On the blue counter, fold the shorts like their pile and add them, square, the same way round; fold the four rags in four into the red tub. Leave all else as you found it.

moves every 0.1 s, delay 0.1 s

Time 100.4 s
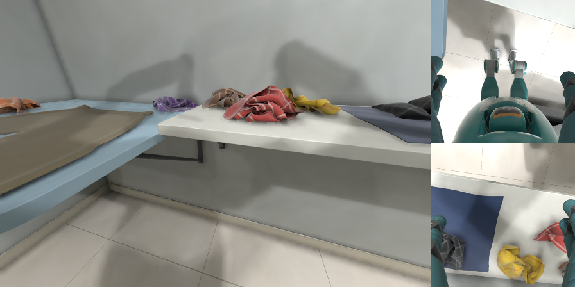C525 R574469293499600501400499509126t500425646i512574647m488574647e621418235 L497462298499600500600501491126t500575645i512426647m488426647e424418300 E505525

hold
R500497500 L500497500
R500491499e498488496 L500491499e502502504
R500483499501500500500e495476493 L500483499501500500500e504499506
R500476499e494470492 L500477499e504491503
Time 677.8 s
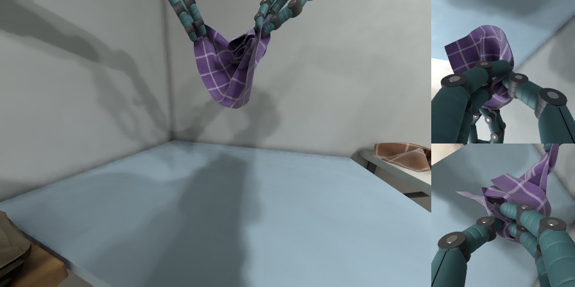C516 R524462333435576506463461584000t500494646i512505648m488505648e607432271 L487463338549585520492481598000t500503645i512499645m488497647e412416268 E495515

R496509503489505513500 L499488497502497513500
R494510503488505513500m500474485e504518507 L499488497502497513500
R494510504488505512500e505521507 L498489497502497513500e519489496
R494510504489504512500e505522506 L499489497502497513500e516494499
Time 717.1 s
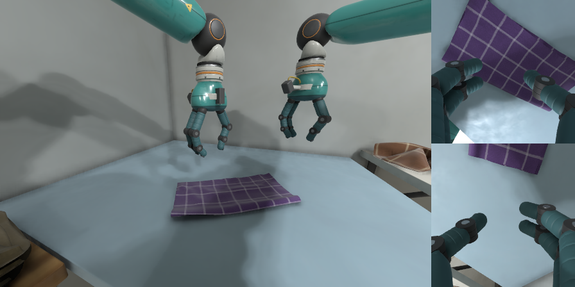C515 R558518348500600500450500586036t500473646i512526647m488526647e607465292 L497526336500600500579500562046t500532645i512469647m488469647e439447293 E495515

R512487490499491500500 L512495494500516500500
R512487491500492500500 L512495494500516500500
R512487491500492500500 L513496494500516500500
R511487490500491500500 L513496494500516500500e509497499
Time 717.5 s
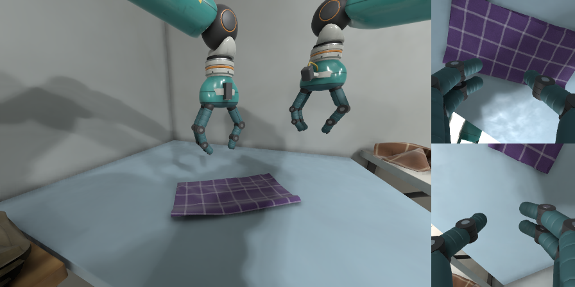C516 R562512338500600500440500580036t500473646i512526647m488526647e609463281 L501524329500600500592500538046t500532645i512469647m488469647e439447290 E495515

R511488490500491500500e509489490 L511495494500515500500
R509490493499493500500e507492492 L509496495500512500500
R506492495499495500500 L506498497500509500500
R503497497 L503500499500505500500
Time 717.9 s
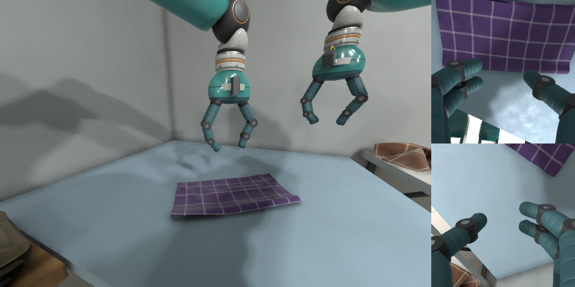C516 R566508334500600500431500572036t500473646i512526647m488526647e613459277 L505523326500600500598500518046t500532645i512469647m488469647e443446290 E495515

hold
hold
hold
L500506500
L500512501
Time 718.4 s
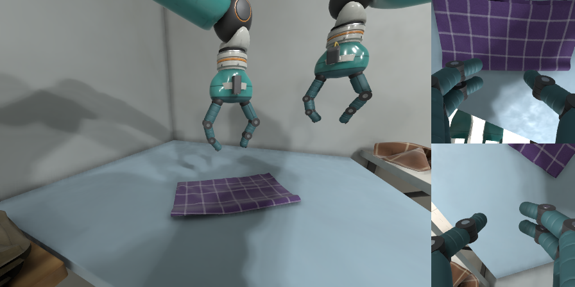C515 R569506339500600500429501570036t500473646i512526647m488526647e616458283 L508521331500600500598500517046t500532645i512469647m488469647e446446293 E495515

L501519502
L502524503500499500500
L502526504
L502526504
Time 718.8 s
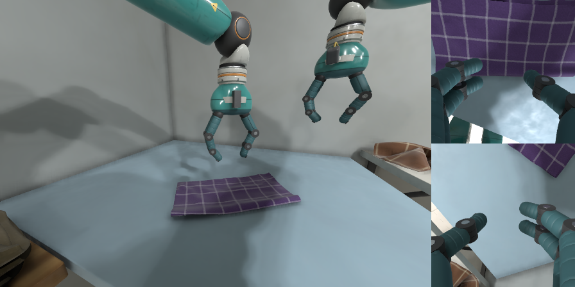C515 R569506339500600499429501570036t500473646i512526647m488526647e616458283 L508529331500600500598500518046t500532645i512469647m488469647e447450294 E495515

L502526503
L501526503500499500500
L501526502
L501525500
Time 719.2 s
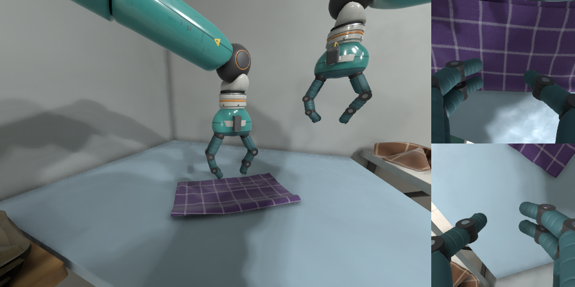C515 R568506339500600499429501570036t500473646i512526647m488526647e616458283 L509541333500600500598500519046t500532645i512469647m488469647e450458295 E495515

L500521500
L500515500
L500507500
R501500500 L500502500
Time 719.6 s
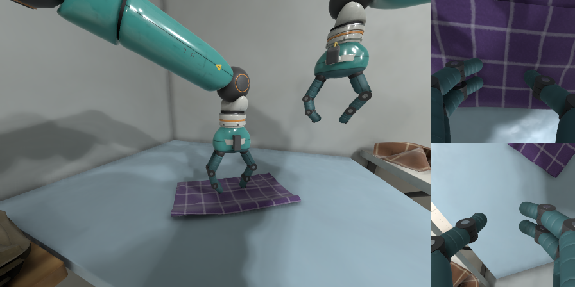C515 R568506339500600499429501570036t500473646i512526647m488526647e616458283 L509550333500600500598500519046t500532645i512469647m488469647e451464296 E495515

hold
hold
hold
L500502500
L500504500
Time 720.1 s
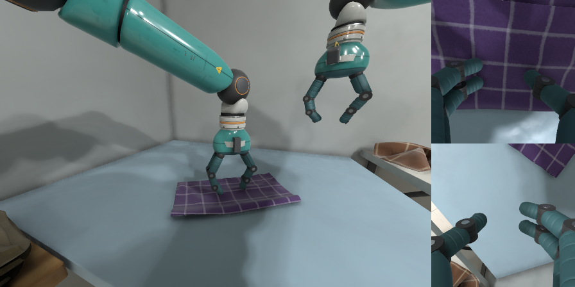C515 R569506339500600499429501570036t500473646i512526647m488526647e616458283 L509551333500600500598500519046t500532645i512469647m488469647e451464296 E495515

L500505500
L500504500
L500504500
L500505500
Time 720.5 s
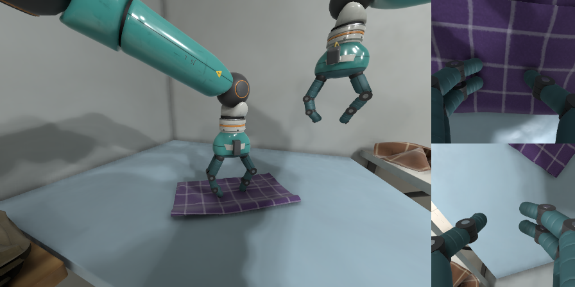C515 R569506339500600499429501570036t500473646i512526647m488526647e616458283 L509552333500600500598500519046t500532645i512469647m488469647e451465296 E495515

L500505500
L500506500
hold
hold
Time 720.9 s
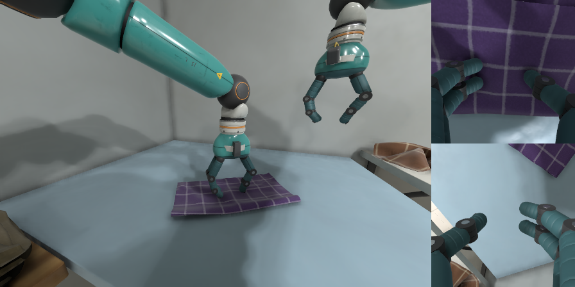C515 R569506339500600500429500570036t500473646i512526647m488526647e616458283 L509553333500600500598500519046t500532645i512469646m488469646e452466296 E495515

L500505500t500495500i500504501m500504501
hold
L500504500t500495500
Lt500495500i500505500m500505500
Lt500495500i500505500m500505500
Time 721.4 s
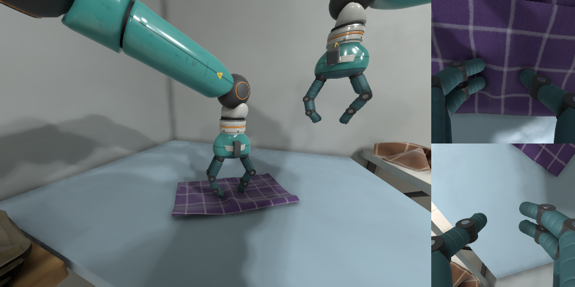C515 R569506339500600499429501570036t500473646i512526647m488526647e616458283 L509553333499600500598501519039t500528645i512472646m488472647e452466296 E495515

Lt500495500m500505500
Lt500495500i500504500m500505500
Lt500495500i500504500m500504500
Lt500495500i500504500m500504500
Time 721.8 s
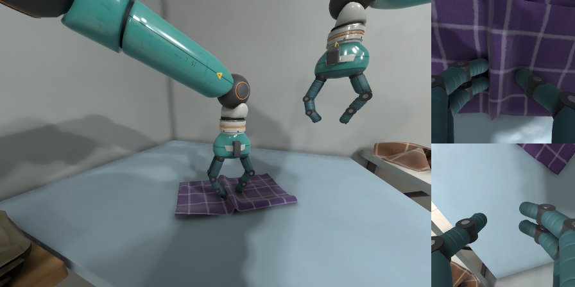C515 R569506339500600500429501570036t500473646i512526647m488526647e616458283 L509553333500600500598500519028t500522645i512476646m488477646e452466296 E495515

Lt500495500i500504500m500504500
Lt500496500i500504500
Lt500496501m500504501
Lt500496501i500503501
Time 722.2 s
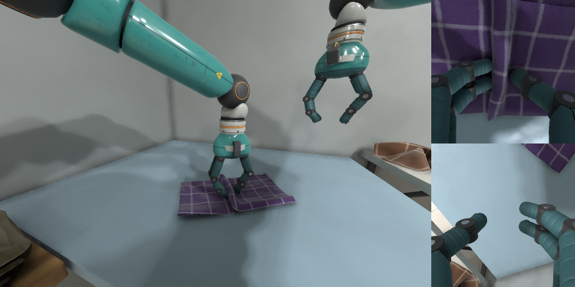C515 R569506339500600500429501570036t500473646i512526647m488526647e616458283 L509553333500600500598500519019t500517645i512481646m488481646e452466296 E495515

L499505499t500495500i500503501m500504501
Lt500494500i500504501m500505500
Lt500494500i500505500m500505500
L500505500t500495500i500505500m500505500
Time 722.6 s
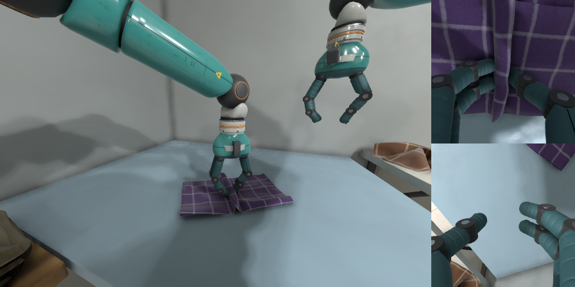C515 R569506339500600500429500570036t500473646i512526647m488526647e616458283 L509553333500600500598500519010t500512646i512484647m488485647e451466296 E495515

Lt500500499i500505500m500505500
L499505499i500505500m500506500
Lt500501500i500506500m500506500
L500504500i500506500m500506500
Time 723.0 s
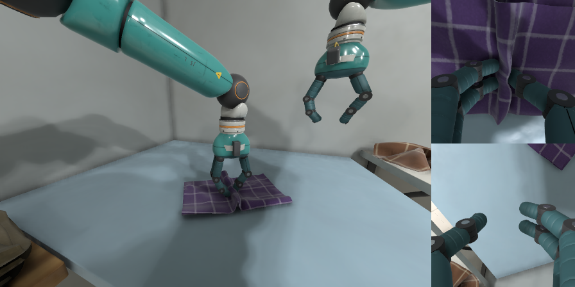C515 R569506339500600500429501570036t500473646i512526647m488526647e616458283 L509553333500600500598500519006t500512645i512488647m488489647e451466296 E495515

Li500506500m500501500
R500500501 Lt500499499i500507499
Li500507499m500500499
Lt500493497i500506497m500507497
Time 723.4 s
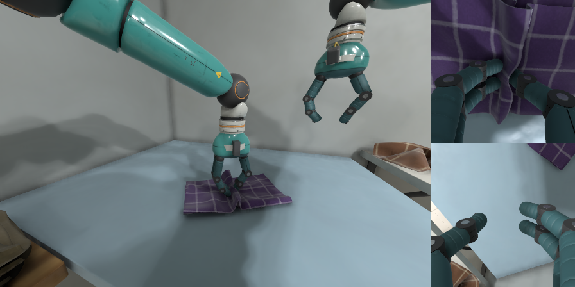C515 R569506339500600500429501570036t500473646i512526647m488526647e616458283 L509553333500600500598500519004t500513646i512492647m488490647e451466296 E495515

Lt500482492i500513493m500515494
Lt500473485i500520489m500522490
L500504499t500472484i500522488m500521489
L500505499
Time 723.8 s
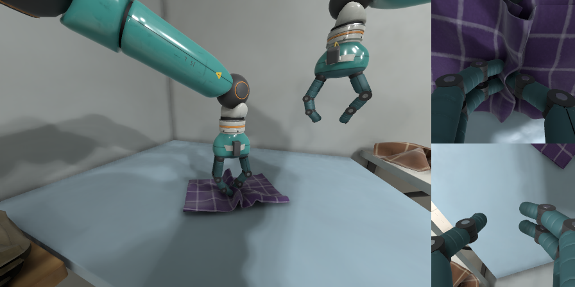C515 R569506339500600500429500570036t500473646i512526647m488526647e616458283 L509553333500600500598500519000t500508644i512494646m488495645e451466296 E495515

hold
hold
hold
hold
hold
L500505499
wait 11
L500498500
L500495499
L500489499
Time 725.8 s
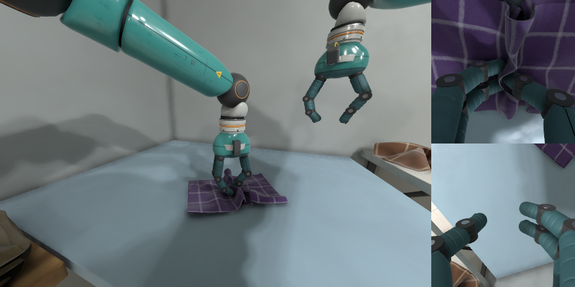C515 R569506339500600499429501570036t500473646i512526647m488526647e616458283 L509552333500600500598500519000t500507644i512494646m488495645e451465296 E495515

L500482499
L500480500
L500480500500501500500
L500480500
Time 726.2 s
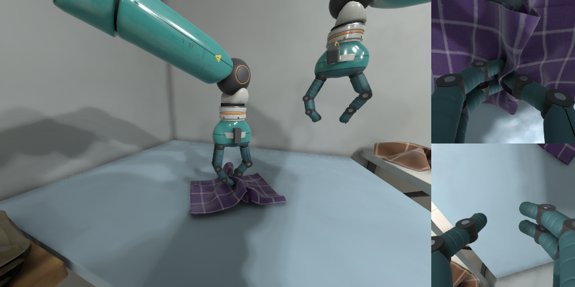C515 R569506339500600500429500570036t500473646i512526647m488526647e616458283 L509545333500600500598500519000t500507644i512494646m488495645e450461296 E495515

L500480500
L500480500
L500481499
L499480499499499500500
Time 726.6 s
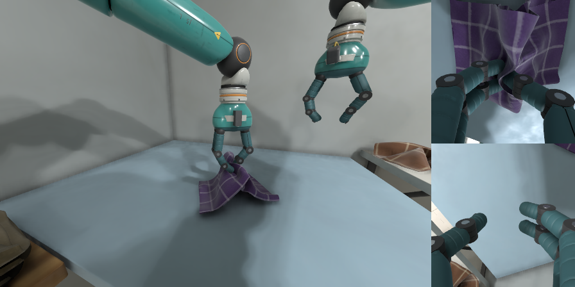C515 R569506339500600500429500570036t500473646i512526647m488526647e616458283 L509536333500600500598500518000t500507644i512494646m488495645e449456295 E495515

L498480499
L497481499500499500500
L498481498500499500500
L498481498500498501500
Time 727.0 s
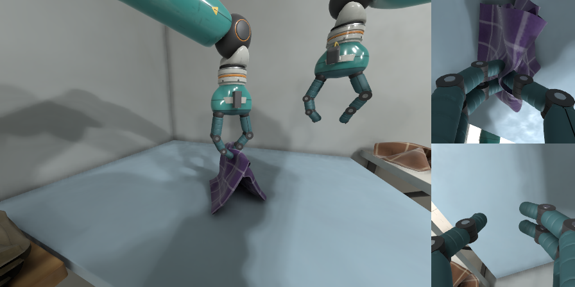C515 R569506339500600499429501570036t500473646i512526647m488526647e616458283 L508527332500600500598500520000t500507644i512494646m488495645e447451294 E495515

L498480499
L498480499500499500500
L498481499500499500500
L497481499500498500500
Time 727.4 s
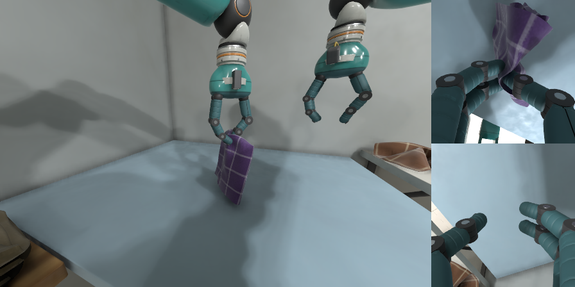C515 R569506339500600499429501570036t500473646i512526647m488526647e616458283 L507518332500600500598500522000t500507644i512494646m488495645e446446293 E495515

L496482498499498500500
L492484495500497500500
L488487493500496500500e485487495
L485488493500495500500e486486495
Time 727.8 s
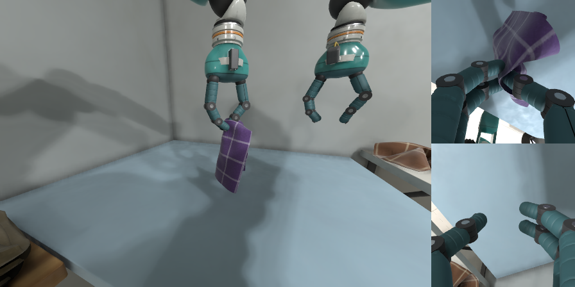C515 R569506339500600499429501570036t500473646i512526647m488526647e616458283 L505510330500600500597500526000t500507644i512494646m488495645e443442292 E495515

L485489493500495500500
L486488492500495500500
L486489492499495500500
L486488493499496500500
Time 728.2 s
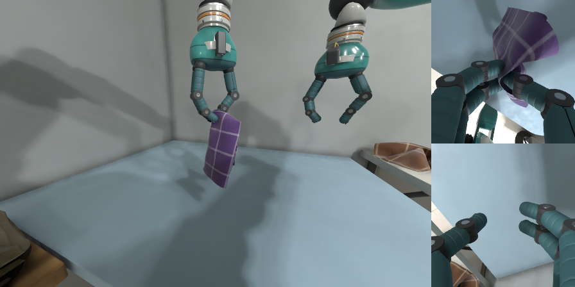C515 R569506339500600499429501570036t500473646i512526647m488526647e616458283 L498505327500600500594500534000t500507644i512494646m488495645e436436289 E495515

L486488493500495500500
L486488492500495500500
L486488492500495501500
L486489493499495501500
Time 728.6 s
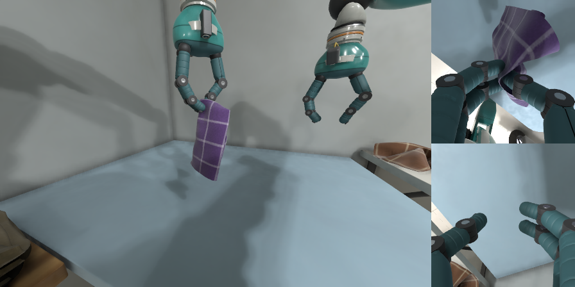C515 R569506339500600499429500570036t500473646i512526647m488526647e616458283 L492500323500600500592500540000t500507644i512494646m488495645e429432286 E495515

L485489493499495500500
L485488492500496500500
L486488492500496500500
L489491494500496500500
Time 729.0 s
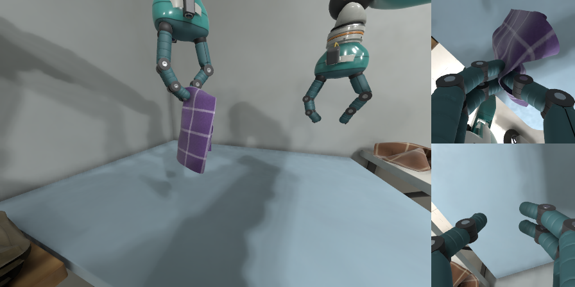C515 R569506339500600499429501570036t500473646i512526647m488526647e616458283 L486495320500600500588500547000t500507644i512494646m488495645e423429283 E495515

L492494496500497500500
hold
L499499500
hold
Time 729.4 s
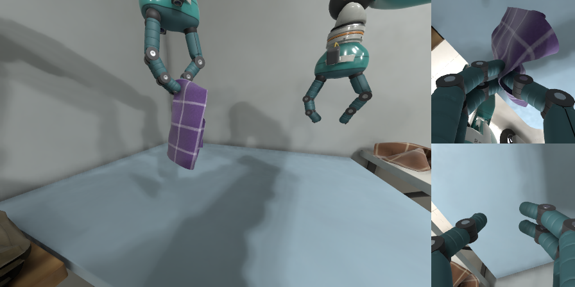C515 R569506339500600499429501570036t500473646i512526647m488526647e616458283 L483493318500600500587500550000t500507644i512494646m488495645e419427281 E495515

hold
hold
hold
hold
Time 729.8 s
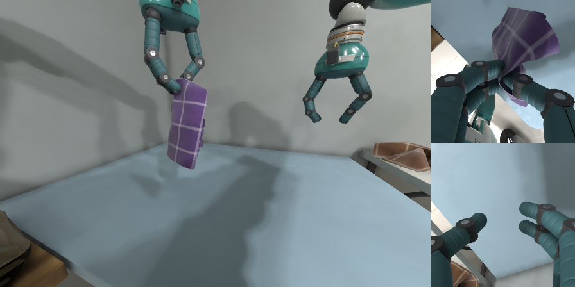C515 R569506339500600499429501570036t500473646i512526647m488526647e616458283 L483493319500600500587500550000t500507644i512494646m488495645e419427281 E495515

hold
hold
hold
hold
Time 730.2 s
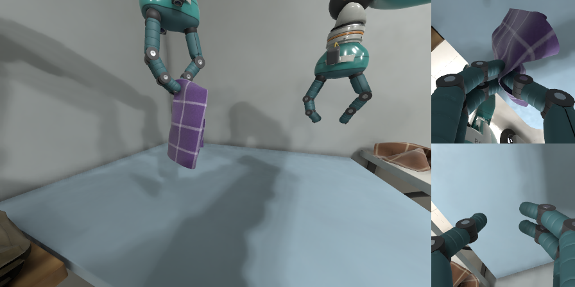C515 R569506339500600499429501570036t500473646i512526647m488526647e616458283 L483493319500600500587500550000t500507644i512494646m488495645e419427281 E495515

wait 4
B500500504
B500500513
B500500525
B500500537
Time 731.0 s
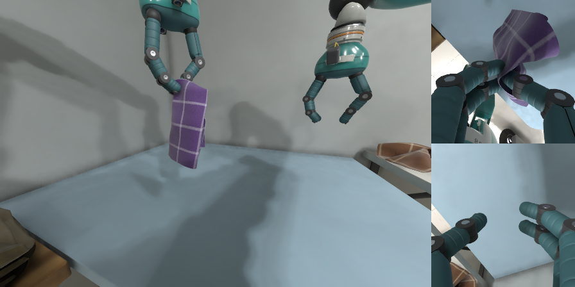C514 R568503342500600500428500569036t500473646i512526647m488526647e616455286 L483489321500600500586500551000t500507644i512494646m488495645e419424282 E495515

B500500549
B500500558
B500500565
B500500570
